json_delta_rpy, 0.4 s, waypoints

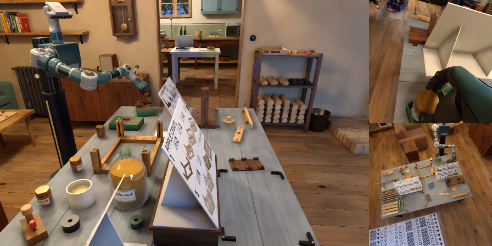R 535 273 128, 5 34 -94, 99 -13 0, 42, tips 14 17 124, 24 74 125, 6 75 126, -10 43 56, -22 42 51. Base. Camera 1496 -1245 656, -36 84 -40, 92 39 -1

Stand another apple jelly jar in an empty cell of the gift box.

{"arm": {"position": {"x": 0.4, "y": 0.0, "z": -10.6}, "rotation": {"roll": 0.0, "pitch": -0.1, "yaw": 0.0}, "grip": 0.28, "thumb": {"thumb_x": 2.0, "thumb_y": 21.1, "thumb_z": -4.1}, "index": {"index_x": -1.1, "index_y": -9.8, "index_z": -1.8}, "middle": {"middle_x": -0.3, "middle_y": -11.0, "middle_z": -3.0}, "ring": {"ring_x": -0.1, "ring_y": 0.3, "ring_z": -0.2}, "little": {"little_x": 0.4, "little_y": 0.0, "little_z": 0.0}}}
